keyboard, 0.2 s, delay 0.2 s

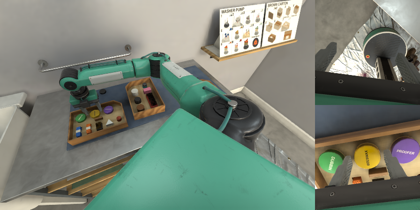R -348 504 383, 0 100 1, 93 0 38, 59. L -514 220 -57, 0 100 0, 64 0 76, 110. Base. Head -50 50. Camera 565, -1 77 64, 100 1 0

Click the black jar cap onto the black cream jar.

R> a5 r11 w39 i1
